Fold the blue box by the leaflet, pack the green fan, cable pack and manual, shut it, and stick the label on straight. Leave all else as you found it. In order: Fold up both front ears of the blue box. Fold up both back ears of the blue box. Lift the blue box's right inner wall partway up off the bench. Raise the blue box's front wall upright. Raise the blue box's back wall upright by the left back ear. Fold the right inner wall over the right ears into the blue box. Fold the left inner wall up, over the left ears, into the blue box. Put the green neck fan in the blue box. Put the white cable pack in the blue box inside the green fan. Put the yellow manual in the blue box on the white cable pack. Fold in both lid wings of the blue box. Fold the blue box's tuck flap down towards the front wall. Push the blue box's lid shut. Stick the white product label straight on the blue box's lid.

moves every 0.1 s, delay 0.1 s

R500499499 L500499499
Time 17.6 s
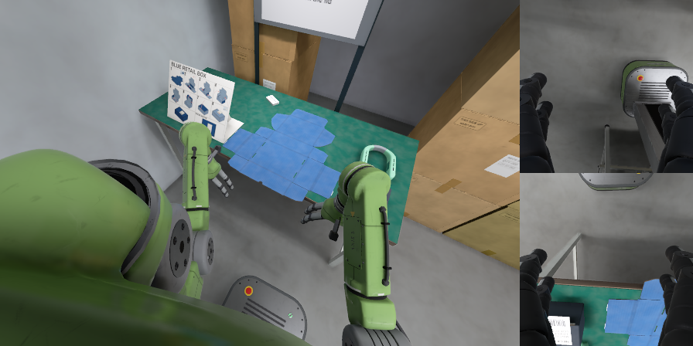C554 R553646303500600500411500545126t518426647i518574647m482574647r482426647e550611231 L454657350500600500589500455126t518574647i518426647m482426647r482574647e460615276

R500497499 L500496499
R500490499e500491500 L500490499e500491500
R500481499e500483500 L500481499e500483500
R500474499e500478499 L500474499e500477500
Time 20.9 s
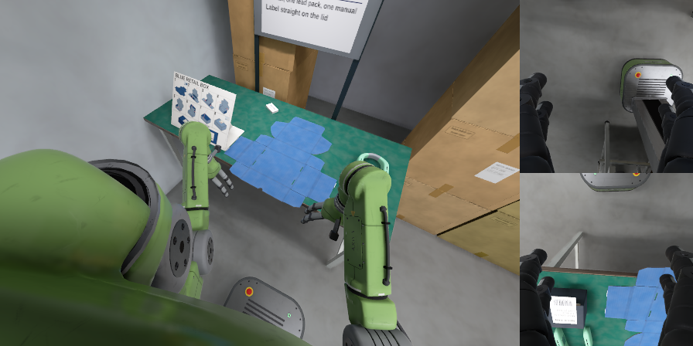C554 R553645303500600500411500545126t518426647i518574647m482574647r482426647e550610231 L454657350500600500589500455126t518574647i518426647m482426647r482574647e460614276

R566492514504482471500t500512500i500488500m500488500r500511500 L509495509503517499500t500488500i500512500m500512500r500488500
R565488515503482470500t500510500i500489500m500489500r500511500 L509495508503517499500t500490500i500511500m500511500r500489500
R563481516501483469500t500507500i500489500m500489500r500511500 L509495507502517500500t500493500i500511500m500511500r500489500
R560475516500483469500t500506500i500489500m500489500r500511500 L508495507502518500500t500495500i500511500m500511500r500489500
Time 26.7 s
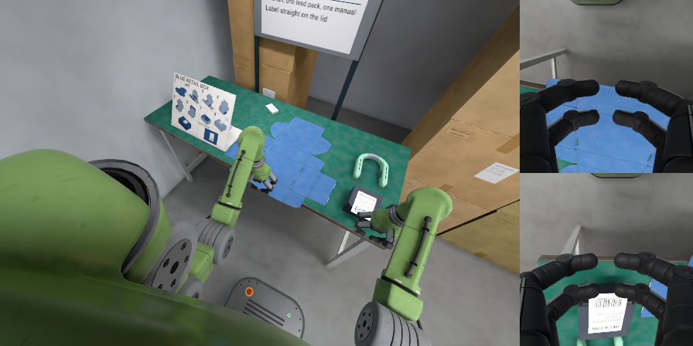C554 R593665305488599506411486544015t518484631i518516630m482516630r482484630e560617237 L502665351512599493411514544015t518516631i518485630m482485630r482515631e468627286

Re499494499 Le499487498
hold
hold
hold
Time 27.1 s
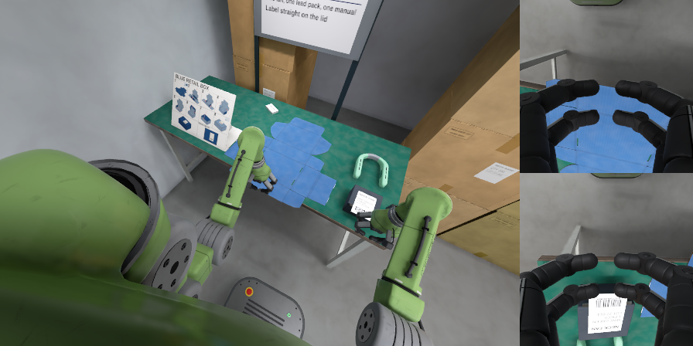C554 R593665305488599506411486544015t518484631i518516630m482516630r482484630e560615237 L502665351512599493411514544015t518516631i518485630m482485630r482515631e468626286

B501502500
B503510498
R499499499 B506521496
B510532493
B514541492
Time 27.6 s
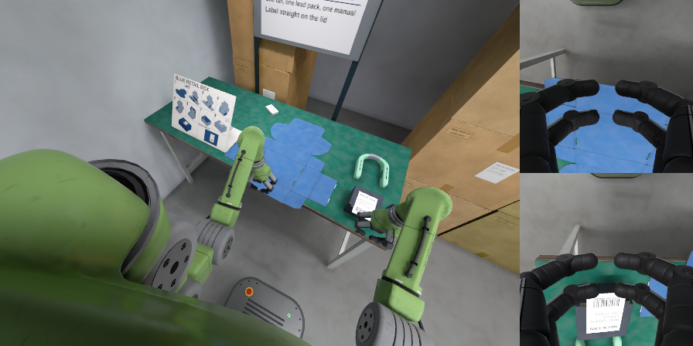C554 R592665306487599507412485544015t518484631i518516630m482516630r482484630e558616239 L501665352512599494411513544015t518516631i518485630m482485630r482515631e466626287

B517550490
Le501492499 B518557489
B520561487
B521564487
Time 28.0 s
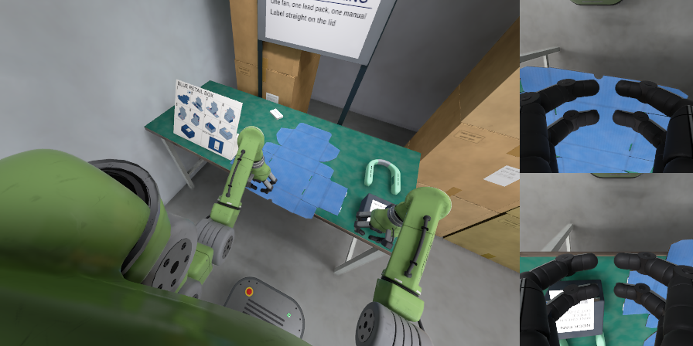C554 R593665305487599506411486544015t518484631i518516630m482516630r482484630e559615237 L501665351513599493411514544015t518516631i518485630m482485630r482515631e468625286

Le500494500 B521564487
B520563487
B520560488
B518554489
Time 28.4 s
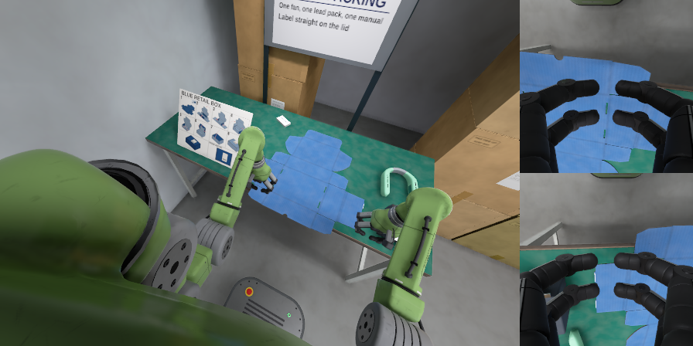C554 R593665305488599506411486544015t518484631i518516630m482516630r482484630e560615237 L502665351513599493411514544015t518516631i518485630m482485630r482515631e468624285

B515546491
B512538492
B509529494
B506518496
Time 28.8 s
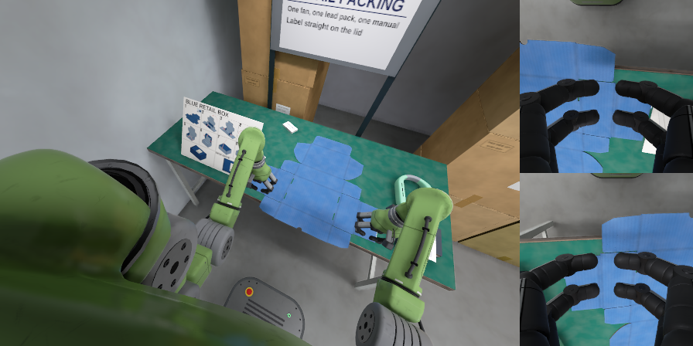C555 R594665304488599506411486544015t518484631i518516630m482516630r482484630e561615235 L502666350513599493411515544015t518516631i518485630m482485630r482515631e469624284

hold
hold
hold
hold
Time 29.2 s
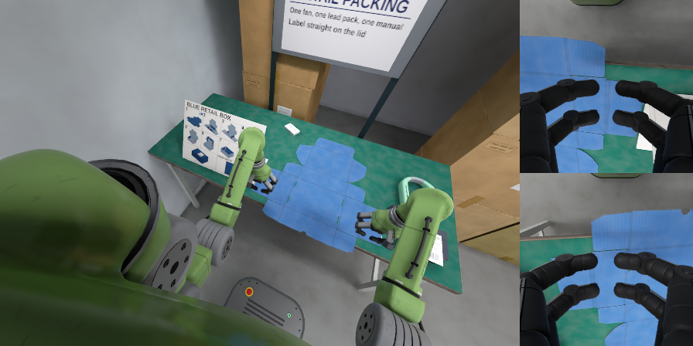C555 R594665304488599506411486544015t518484631i518516630m482516630r482484630e561615236 L502665350513599493412515544015t518516631i518485630m482485630r482515631e469624284

hold
hold
R498512500500500501500 L500512499499500499500
R500525498501500502500 L504525495499500498500
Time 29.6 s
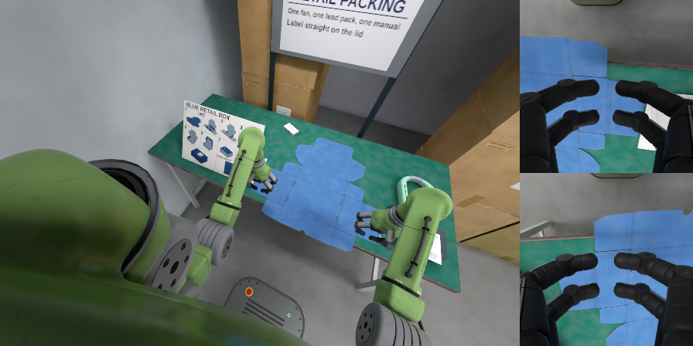C554 R593665305487599506411486544015t518484631i518516630m482516630r482484630e559615237 L501665351512599493411514544015t518516631i518485630m482485630r482515631e468624286

R501538496502500503500 L507537492499500497500
R502543495502500503500 L508542492499500496500
R501541495502500503500 L507540493499500496500
R501531497 L505532495
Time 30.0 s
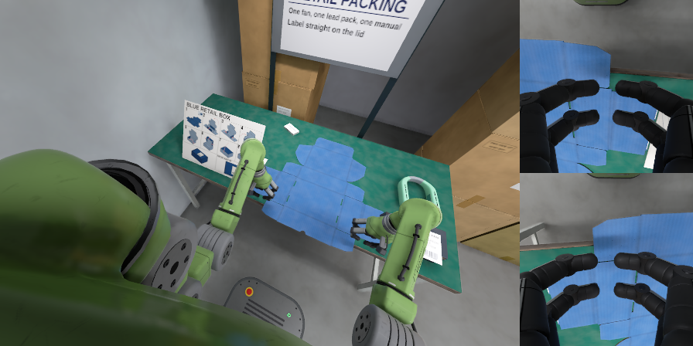C554 R593679304483598508412482544015t518484631i518516630m482516630r482484630e559621236 L504679349516598491412518544015t518516631i518485630m482485630r482515631e467631283

R500518498501501501500 L503517497
L500506498500500499500
hold
hold
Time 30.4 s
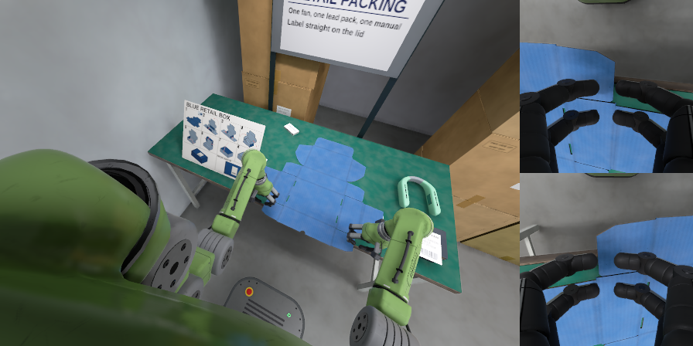C554 R594688303481598509413479544015t518484631i518516630m482516630r482484630e560625235 L506688348518598490413521544015t518516631i518485630m482485630r482515631e467634282

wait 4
R500499499
hold
hold
hold
R499510500 L500510499
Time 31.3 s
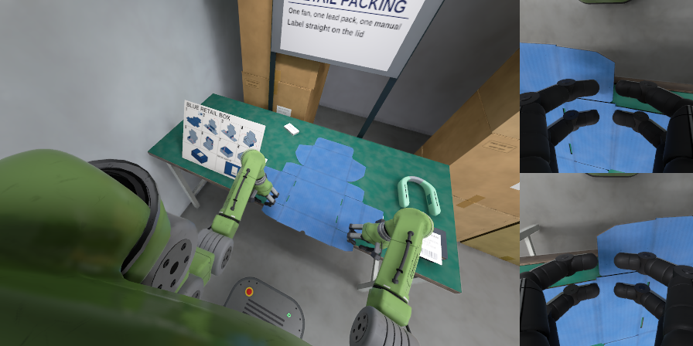C554 R594688303481598509413479544015t518484631i518516630m482516630r482484630e560625235 L506688348519598490413521544015t518516631i518485630m482485630r482515631e467634282

R498519500 L501520499
R497522500 L501522499
R498517501 L501517499
R498513500 L501512499
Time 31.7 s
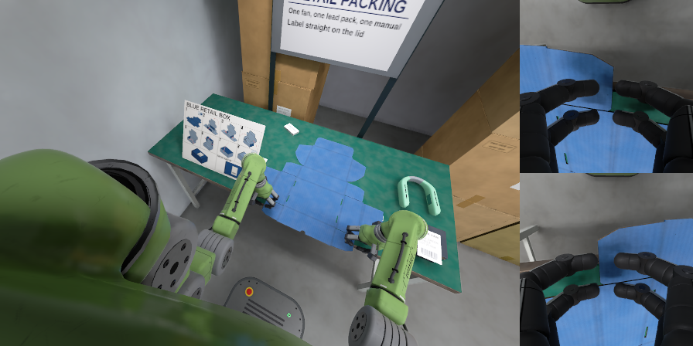C554 R593694304481598509413479544015t518484631i518516630m482516630r482484630e560627236 L506694348519598490413521544015t518516631i518485630m482485630r482515631e467635282

R498509499 L501508499
L500504499
R499502500 L500502498
hold
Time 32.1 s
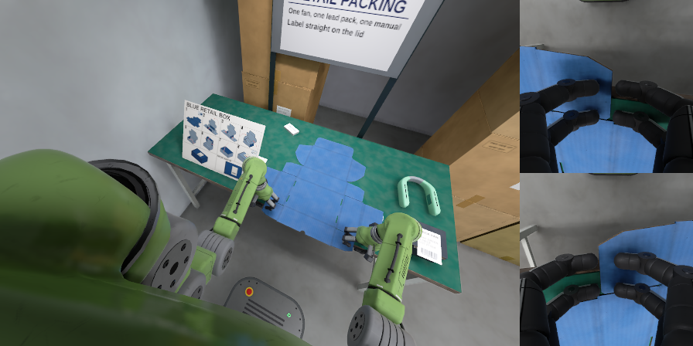C554 R593698304482598509413479544015t518484631i518516630m482516630r482485630e560628236 L507698348519598491413521544015t518516631i518485630m482485630r482515630e467636282

Rr500500502 Lr500501501
Rr500499502
R496501501 L503502497
R493501503500499501500r500499502 L506501495
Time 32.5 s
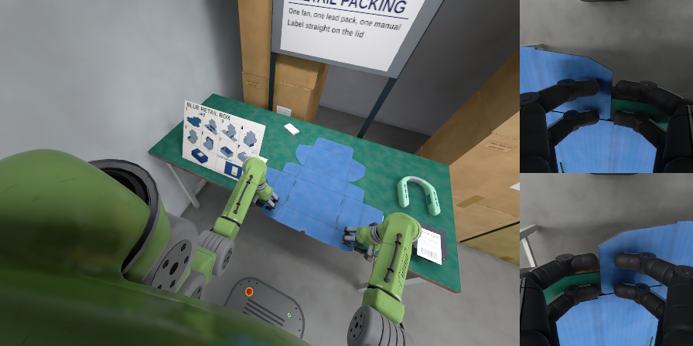C554 R593698304482598509413480545015t518484631i518516630m482516630r482485630e560628236 L507698348519598491413521544015t518516631i518485630m482485630r482515630e467636282

R491502503r500500502 L507501494
R491501503 L507501494
R492499502t500502499r500502502 L505499495t500498499r500498501
R494497502t500504498 L504497496t500495498
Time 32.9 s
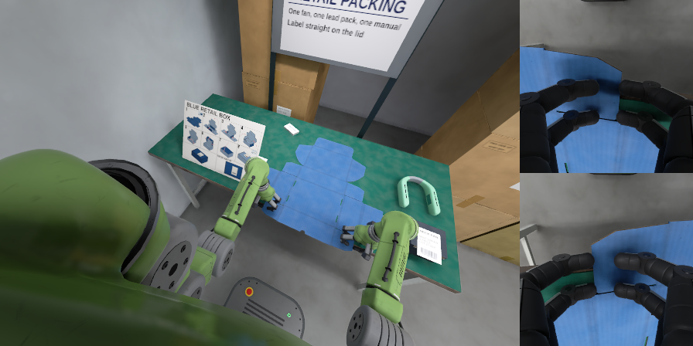C554 R591697305483598509412480544020t518480632i518516630m482516630r482480632e559628236 L509697347518598491412520544019t518520632i518485630m482485630r482520631e467636282

R495494501t500506497i500497499m500497499r500506498 L504494496499500498500t500494497i500503499m500503499r500495498
R495491501501500503500t500508496i500495498m500495498r500509495 L504490497499500497500t500492496i500505498m500505498r500492496
R494487502503500505500t500509495 L504486497498500495500r500491495
R492485502503500507500i500496498m500496498r500510494 L506484496497500494500t500491496i500504498m500504498r500490495
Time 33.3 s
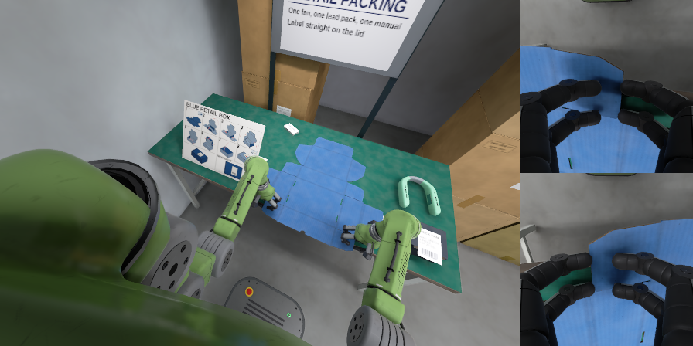C554 R591694305481598510413478544018t518479633i518513629m482513629r482479632e559627235 L509694346520597490413522544017t518521632i518488629m482488629r482521632e467635280

R491484503504499508500t500509495i500497498m500497498r500510495 L508484495495500492500i500503498m500503498r500490495
R489484504504499510500t500508497i500499500m500499500r500508497 L510484494494501491500t500493497i500501500m500501500r500493497
R487485505503498511500t500506498 L512485493493502491500
R485486506501498512500i500501501m500501501 L514486492492502492500
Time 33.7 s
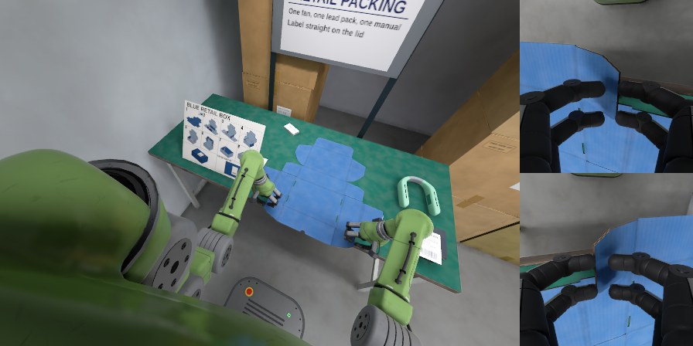C554 R589686307470594514415467541011t518483629i518510628m482510628r482483628e561624236 L511687346529594484416533543011t518517629i518491628m482491628r482517629e467633283

R483488507500498512500r500503501 L515487491491502492500
R482490507500499512500t500502501i500499499m500499499r500503501 L516489490491502492500t500497501r500497502
R481493508499500512500t500502501r500503502 L517492490490500493500t500498501i500501499m500501499r500497502
R481495508499500513500t500500502r500501503 L518495490489499494500t500500502i500499500m500499500r500500503
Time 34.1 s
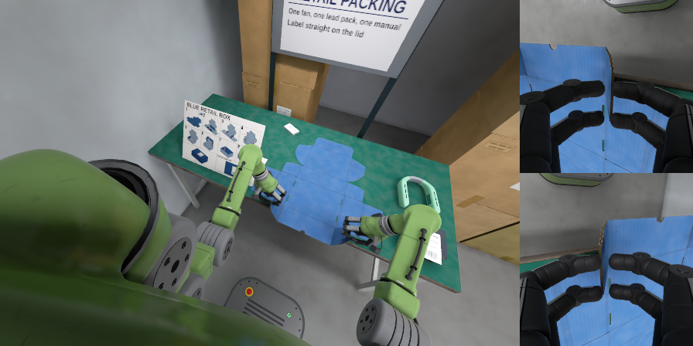C554 R583680309456589515421454540006t518489627i518510628m482510628r482489625e563621239 L517680343539588474421547540005t518512628i518490628m482490628r482512626e468630286

R480499509499502513500t500498502i500501501m500501501r500499504 L520499490489498494500t500502502i500498501m500498501
R480501510499504512500t500495503i500506503m500506503r500491507 L520501490490496493500t500504503i500494503m500494503r500508507
R478501511501506510500r500490507 L521502489493494492500t500503501r500509506
R478501510504507508500m500505502r500492504 L521501488496493492500r500507504
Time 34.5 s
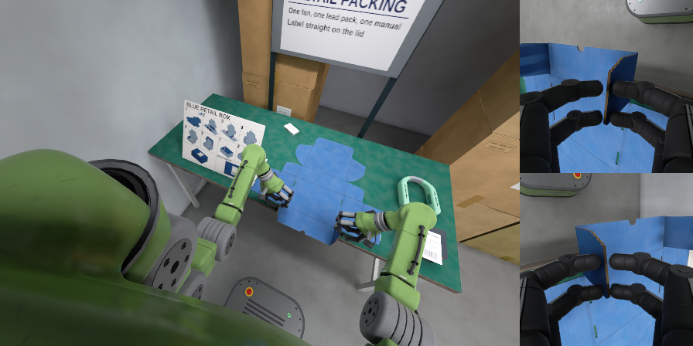C554 R575679313443580516431442543010t518486630i518512629m482512629r482487629e565619242 L525679338547580464424558529010t518514630i518488630m482488630r482514629e469629288

R477503508504506505500r500495503 L521502487499494494500t500501500r500502501
R477505508503505501500r500500499 L521505488501495497500i500499500m500499500r500499499
R479508509503505499500r500503499 L520508489503495498500
R482511509503504498500r500504498 L518511491503495499500r500497499
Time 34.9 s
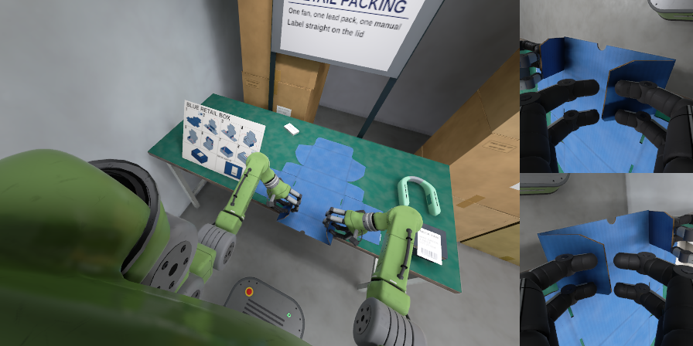C554 R567681317440577523437437546015t518484631i518515630m482516631r482481632e561622239 L533681334555576466426563523015t518516630i518485631m482485631r482518632e469631284

R486511507503503499500 L513511493503496499500
R490509505503503499500r500502499 L509510495502498499500
R493507502502502499500 L505506496502499499500r500499500
R496503500 L503503497
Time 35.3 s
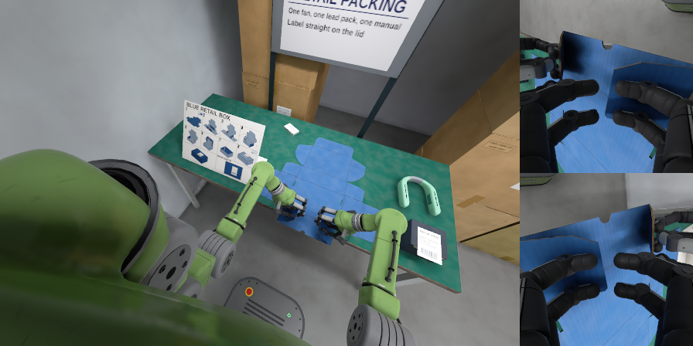C554 R561685321443577529438436547015t518484631i518515630m482516631r482485630e558624237 L539685332558577472426564522015t518516630i518485631m482485631r482515630e468634280

R498501500 L501502498
R498501500501500500500r500499500 L501502499r500501500
R498502500 L501502499501499499500
R498502500 L501502498
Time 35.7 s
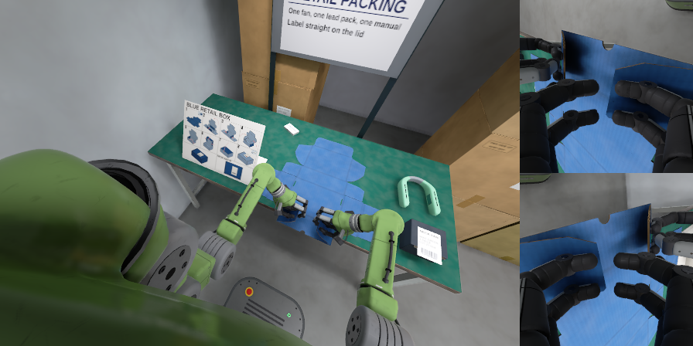C554 R559686321444577531438436546015t518484631i518515630m482516631r482485630e557625236 L540686331558577473426564522015t518515630i518485631m482485631r482515630e468634280

R498502500501501499500 L501501498
R498502500 L501501499
L501502499
R500500499 L500500499
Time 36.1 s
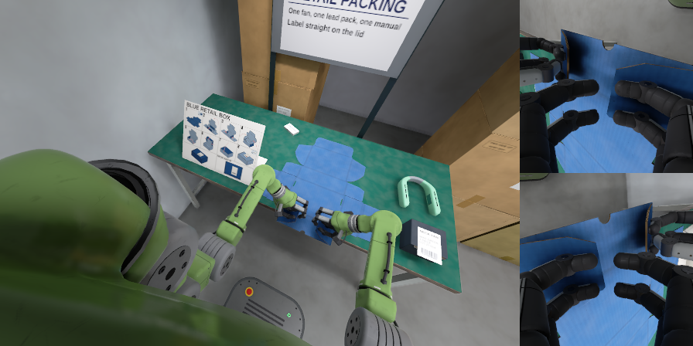C554 R559687322445577532438436546015t518484631i518515630m482516631r482484630e557626235 L541687331559577474426564522015t518515630i518485631m482485631r482516630e468635279

R506492496498499501500 L494491502499501501500
R513483493496497502500 L487482506497503502500
R518480491493495498500 L481480509498505507500e505494515
R520485489491493493500t500501499 L479486510500507512500
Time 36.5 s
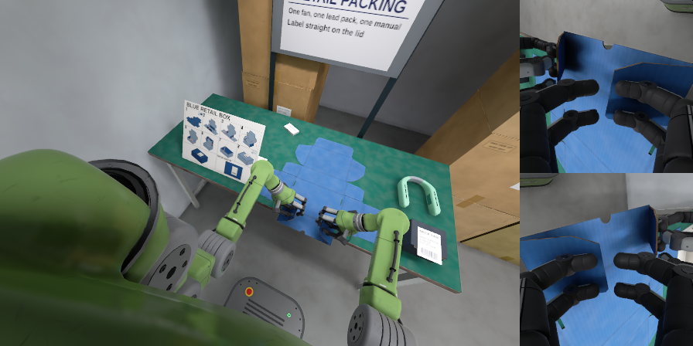C554 R562683320443577527438437547015t518484631i518515630m482516631r482484630e558624237 L537683332556577471425563522015t518515630i518485631m482485631r482516630e468633280

R522491488489492488500 L477492510503508516500
R523496488489492485500t500501500 L477497510505508518500
R521502488490493483500t500500501 L478502509507508518500
R517506490491493483500 L480505508508507518500
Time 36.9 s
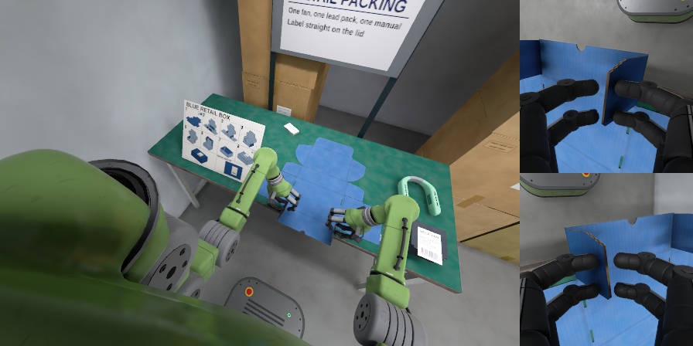C554 R572680314455589510423457547014t518485630i518515630m482516631r482484630e561619241 L527680337535589470416544533015t518515630i518485631m482485631r482516630e471630286

R513508491492494483500t500499500 L484508505508506516500
R509507494494495485500 L489507503508504514500
R505504496497497490500 L494504501506503509500
hold
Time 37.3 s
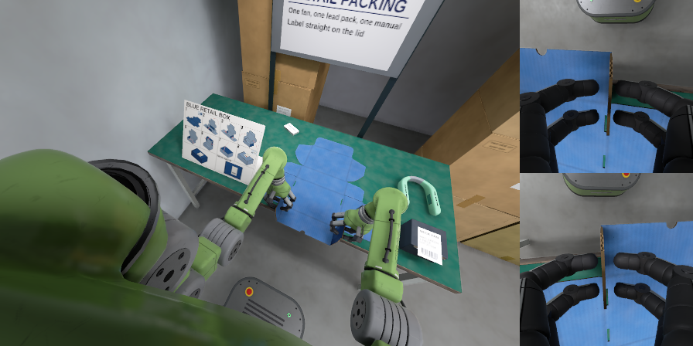C554 R578684311476597497413479544015t518484631i518515630m482516631r482484630e560619243 L521684339513597479412521543015t518515630i518485631m482485631r482516630e473629287

hold
hold
hold
Rt500503500i500497500m500497500r500502500 Lt500497500i500503500m500503500r500498500
Rt500505500i500495500m500495500r500505500 Lt500495500i500505500m500505500r500495500
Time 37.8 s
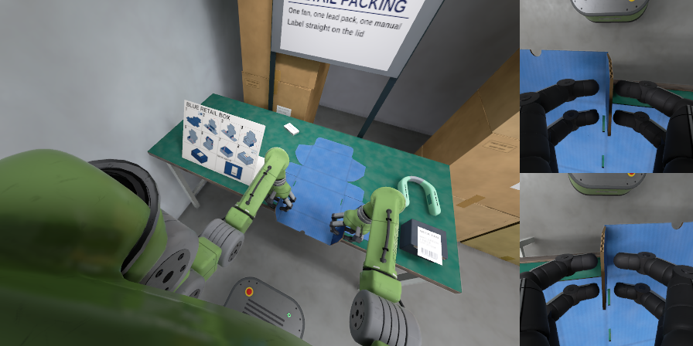C554 R578684311477597497412481544015t518484631i518515630m482516631r482484630e559620243 L521684339511597480412519544015t518515630i518485631m482485631r482516630e474629286

Li500505500m500505500
Rt500504500i500495500m500495500r500505500 Lt500496500i500505500m500505500r500495500
Rt500503500i500495500m500495500r500505500 Lt500497500i500505500m500505500r500495500
Rt500503500i500495500m500495500r500505500 Lt500497500i500505500m500505500r500495500
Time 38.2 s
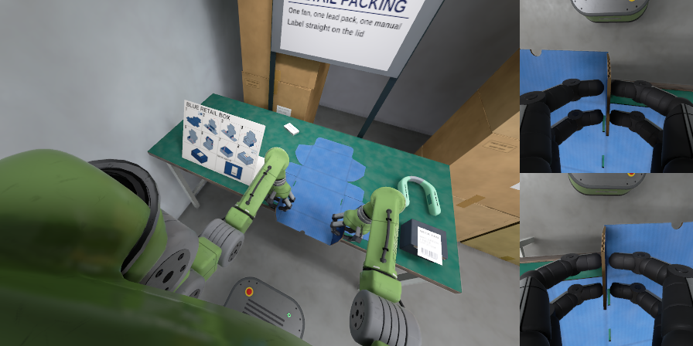C554 R578684311477597497412481544006t518489631i518511631m482511631r482489630e559620243 L521684339511597480412519544005t518511630i518489631m482489631r482511630e474629286

Rt500504500i500495500m500495500r500505500 Lt500496500i500505500m500505500r500495500
Rt500499500i500499500m500499500r500501500 Lt500500499i500502498m500502498r500498499
Rt500502497i500494496m500495496r500505496 Lt500497497i500508495m500507495r500493495
Rt500506495i500489492m500489492r500511492 Lt500494494i500513491m500512491r500488491
Rt500509494i500486490m500486490r500514490 Lt500492495i500514491m500514491r500486491
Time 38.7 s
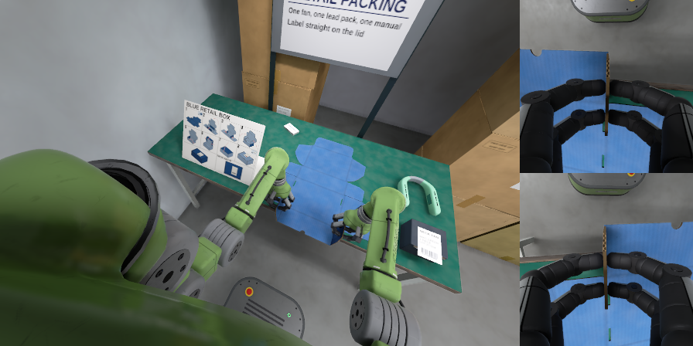C554 R578684311477597497412481544001t518491631i518508631m482508631r482491631e559620243 L521684340511597480412519544000t518509631i518492631m482493631r482508631e474629286

Ri500487492m500488492r500513492 Li500513492m500513492
Rt500507496
R501499499 L500499499
R502499498 L502499498
R504499497 L504500497
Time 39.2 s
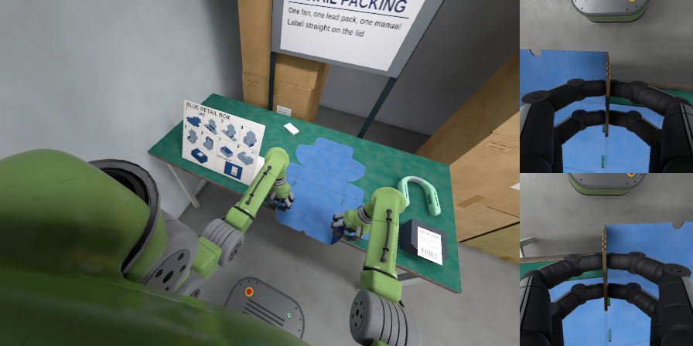C554 R578684311477597497412481544000t518492629i518506630m482507630r482492630e559620243 L521684339511597480412519544000t518508629i518494630m482494630r482508630e474629286

R506499496 L506500496
R507499496 L506499496
R506499496 L505499497
L503499498
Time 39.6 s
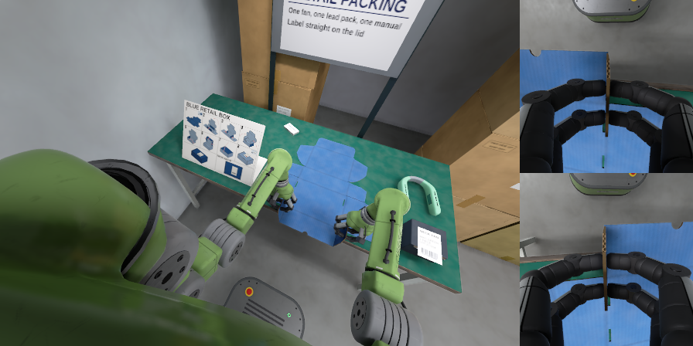C554 R581684310477597497412480544000t518492629i518506630m482507630r482492630e560620243 L524684338511597480412519544000t518508629i518494630m482494630r482508630e474629286

hold
hold
hold
B499496503
B498487511
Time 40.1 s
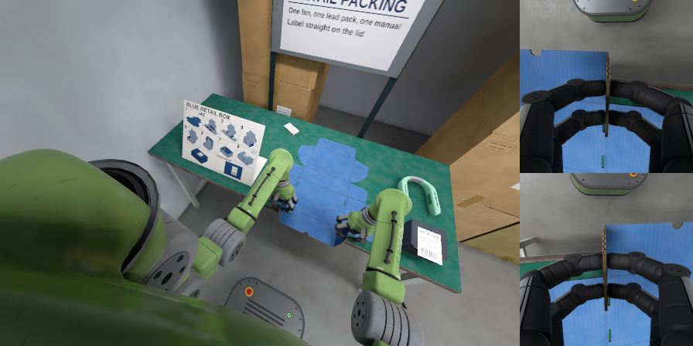C554 R581684310477597497412481544000t518492629i518506630m482506630r482492630e560620243 L524684338511597480412519544000t518508629i518494630m482494630r482508630e475629286

B497474523
R502499497500500500500 B497462535
B496451544
B495444550
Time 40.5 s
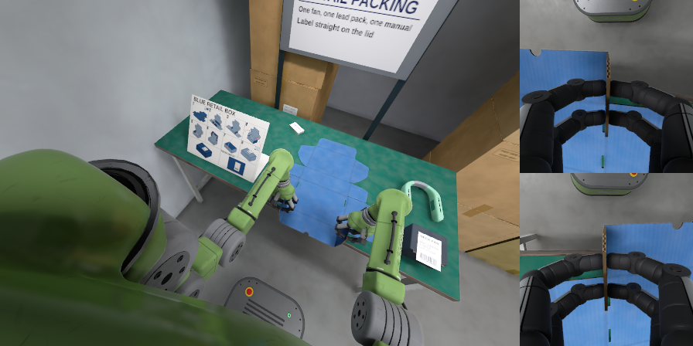C555 R582684309478597497412481544000t518492629i518506630m482507630r482492630e560620242 L525684337512597480412520544000t518508629i518494630m482494630r482508630e475629287

R502500499 B495441552
B495442552
B495446549
B496453543
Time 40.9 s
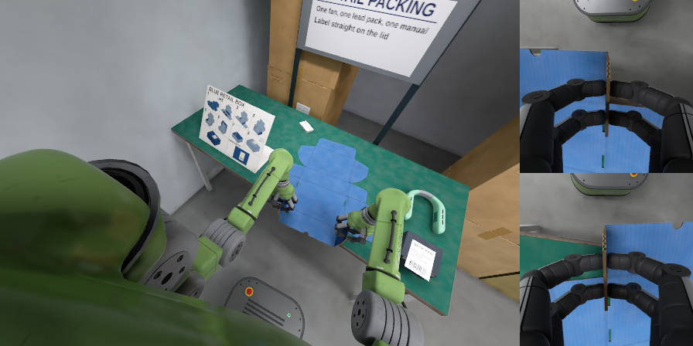C554 R581684310477597497412481544000t518492629i518506630m482507630r482492630e557620244 L524684338511597480412519544000t518508629i518494630m482494630r482508630e473629289

B497464533
B498477522
B499490510
hold
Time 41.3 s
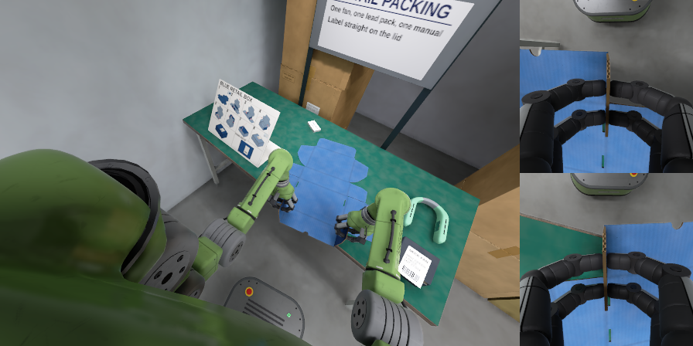C554 R580684310477597497412481544000t518492629i518506630m482507630r482492630e558620244 L523684339511597480412519544000t518508629i518494630m482494630r482508630e473629288

hold
hold
hold
hold
